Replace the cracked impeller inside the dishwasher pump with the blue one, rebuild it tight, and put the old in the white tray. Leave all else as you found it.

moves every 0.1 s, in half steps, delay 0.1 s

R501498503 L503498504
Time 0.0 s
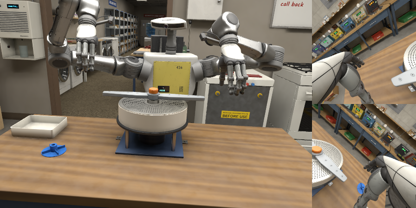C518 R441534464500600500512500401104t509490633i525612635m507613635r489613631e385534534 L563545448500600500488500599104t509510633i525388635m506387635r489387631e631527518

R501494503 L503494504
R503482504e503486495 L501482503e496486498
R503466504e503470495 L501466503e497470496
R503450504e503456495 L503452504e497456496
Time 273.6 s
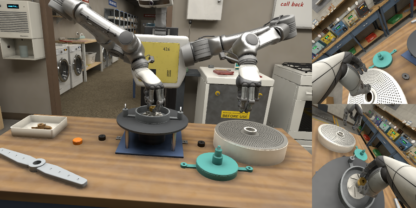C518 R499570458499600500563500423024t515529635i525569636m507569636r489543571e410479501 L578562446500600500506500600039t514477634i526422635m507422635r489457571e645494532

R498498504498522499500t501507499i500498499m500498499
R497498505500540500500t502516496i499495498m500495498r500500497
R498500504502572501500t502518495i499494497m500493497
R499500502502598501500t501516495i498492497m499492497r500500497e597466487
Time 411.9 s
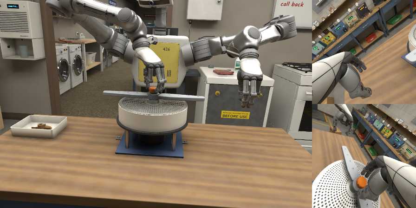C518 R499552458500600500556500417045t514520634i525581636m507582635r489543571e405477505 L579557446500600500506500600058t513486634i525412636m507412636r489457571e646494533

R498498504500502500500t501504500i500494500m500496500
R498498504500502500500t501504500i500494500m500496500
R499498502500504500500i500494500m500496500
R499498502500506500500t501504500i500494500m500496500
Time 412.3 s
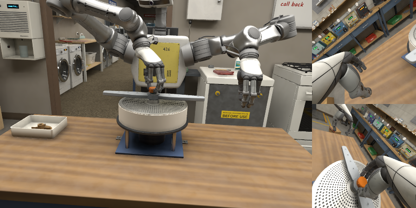C518 R499552458500600500555500417033t514525634i525574636m507576635r489543571e405476505 L579557446500600500506500600058t513486634i525412636m507412636r489457571e646494533

R497498501500510500500t500501500i500499500m500496500
R496498503500522500500t500499500m500496500
R498500504500540500500m500496500
R500500504499570502500t500502500i500497499m499500500
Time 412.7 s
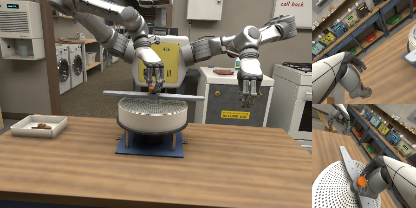C518 R499552458500600500545500411030t514526634i526572636m507572635r489543571e409473505 L579557446500600500506500600058t513486634i525412636m507412636r489457571e646494533

R500500504499594502500t501510498i499493498m500497498r500500499e600448495
R500498504499608502500t502518496i499490497m500493497r500500497
R498498504499612502500t502522494i498488497m500489496
R498498504499612502500t501520494r500500497e620484487
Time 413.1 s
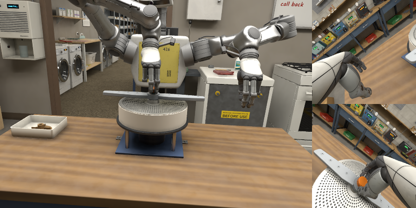C518 R499552458500600500480501402026t515529634i526570635m507572635r489543569e430464504 L579557446500600500506500600058t513486634i525412636m507412636r489457571e646494533

R499498502501612503500t501520494i498488497r500500497
R498496504501612503500t501520494r500500497
R498498504501612503500t501520494r500501497
R498498504502610501500t501520494r500501497e572536475
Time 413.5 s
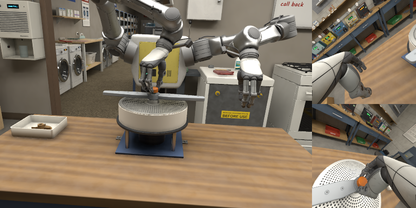C518 R499552458500600500416500445025t515529634i526570636m507571635r489543566e449466500 L579557446500600500506500600058t513486634i525412636m507412636r489457571e645494533

R498498504502610501500t501520494r500501497
R500498504500610500500t501520494r500501497
R501498503500610500500t501520494
R499498502500610500500t501520494r500501498e511552472
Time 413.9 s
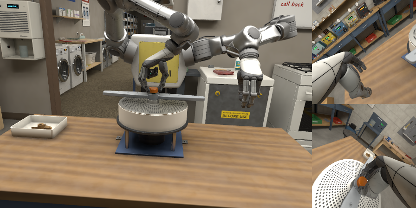C518 R499552458500600500402500521025t515529634i526570636m507571635r489545562e457474495 L579557446500600500506500600058t513486634i525412636m507412636r489457571e645494533

R499498502500610500500t501520494r500501499
R499498502501610498500t501520494r500502499
R499496502501610498500t501519494e461534479
R499496502501610498500t501519494
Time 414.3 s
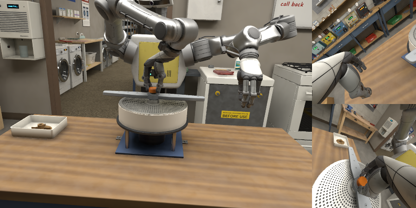C518 R499552458500600500446500584025t515529634i526570636m507571635r489547560e453482491 L579557446500600500506500600058t513486634i525412636m507412636r489457571e646494533

R499496502501610498500t501519494
R499496502499610497500t501519495e423498503
R499496502498610499500t501519495
R499496502498612499500t501519495
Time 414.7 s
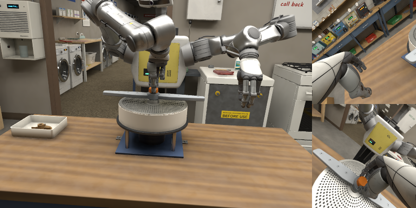C518 R499552458499600500521500598025t515529634i526570636m507571635r489547560e438481491 L578557446500600500506500600058t513486634i525412636m507412636r489457571e646494533

R499496502499612497500t501520494e408468533
R497496501499612497500t501520494
R499496502499608497500t501520494
R499496502499590497500t501520494
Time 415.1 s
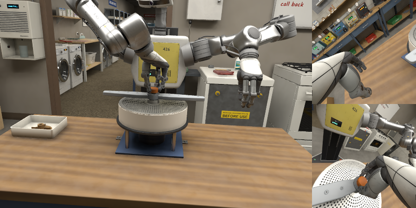C518 R499552458499600501585501553025t515529634i526570636m507571635r489547560e421473500 L579557446500600500506500600058t513486634i525412636m507412636r489457571e646494533

R497496501496568498500t501520494
R498496499498544499500t501520494
R500496500498526499500t501520494
R497496501498512499500t501520494
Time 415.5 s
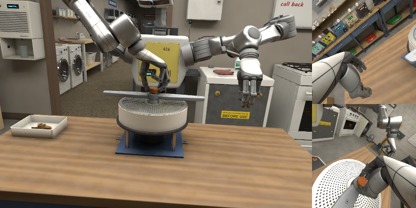C518 R499552458500600501599500512025t515529634i526570636m507570635r489547560e415468505 L579557446500600500506500600058t513486634i525412636m507412636r489457571e646494533

R497496501498504499500t501521494m500491497
Rt501520494
Rt501520494
Rt500515496i498491497m499493497
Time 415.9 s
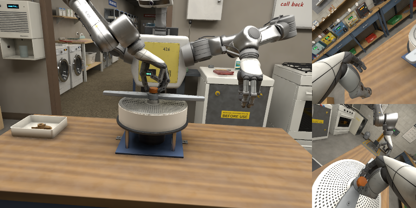C518 R499552458500600500600500508025t515528634i526570636m507571635r489547560e415468506 L579557446500600500506500600058t513486634i525412636m507412636r489457571e646494533

Rt500505499i499497499m500498499
R497496501498496499500t500499500i500501500m500501500
R497496501498494499500
R497498501499490502500t500499500i500501500
R499498502499480502500m500501500
